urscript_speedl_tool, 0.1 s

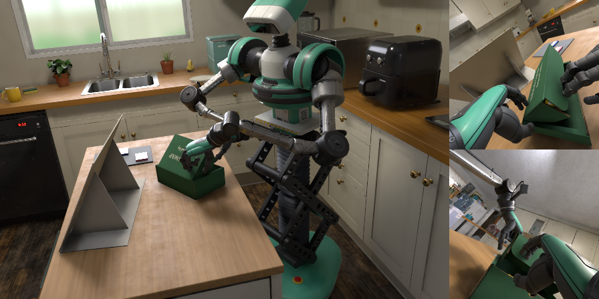R -87 552 1270, -52 53 -66, -34 -85 -41, 39, tips 15 19 124, 24 75 126, 6 71 125, -10 41 66, -21 39 59. L -134 550 1159, -14 98 14, 96 17 -21, 35, tips 15 -22 124, 24 -73 125, 7 -71 125, -10 -40 66, -21 -39 60. Base. Camera 1516, -3 39 92, 100 8 0

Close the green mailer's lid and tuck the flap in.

speedl(in_tool([0.000, -0.053, 0.019, 0.13, -0.02, -0.01]), a=5) # right
rq_move(136) # right
set_thumb([0.000, 0.000, 0.000]) # right
set_index([0.000, 0.000, 0.000]) # right
set_middle([0.000, 0.000, 0.000]) # right
set_ring([0.000, 0.000, 0.000]) # right
set_little([0.000, 0.000, 0.000]) # right
speedl(in_tool([0.013, 0.014, 0.015, -0.16, -0.12, -0.05]), a=5) # left
rq_move(203) # left
set_thumb([0.000, 0.000, 0.000]) # left
set_index([0.000, 0.000, 0.000]) # left
set_middle([0.000, 0.000, 0.000]) # left
set_ring([0.000, 0.000, 0.000]) # left
set_little([0.000, 0.000, 0.000]) # left
set_base([0.000, 0.000, 0.00])
